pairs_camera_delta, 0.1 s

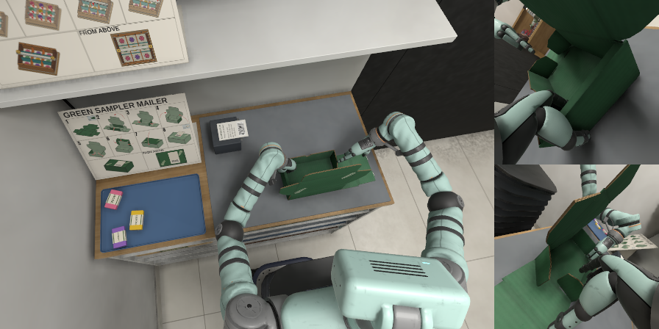R 390 -24 1052, -3 38 92, -96 24 -13, 62, tips 13 -11 103, 12 91 103, 6 37 62. L 140 28 1108, -20 32 93, -96 13 -25, 13, tips 13 -25 104, 17 -50 104, 3 -52 105. Base. Camera 1060, 0 -38 -93

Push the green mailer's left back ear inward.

R: position x=+33 y=+21 z=-10 rotation rx=-0.6 ry=-3.4 rz=-8.3 grip=-1 thumb thumb_x=+0 thumb_y=+0 thumb_z=+0 index index_x=+0 index_y=-1 index_z=+1 middle middle_x=-1 middle_y=+0 middle_z=+0 | L: position x=-1 y=+3 z=+8 rotation rx=+0.1 ry=-0.6 rz=+0.1 grip=-1 thumb thumb_x=+0 thumb_y=-2 thumb_z=+0 index index_x=+0 index_y=-3 index_z=+1 middle middle_x=+0 middle_y=-1 middle_z=+0 | base forward=+0 left=+0 turn_left=+0.0
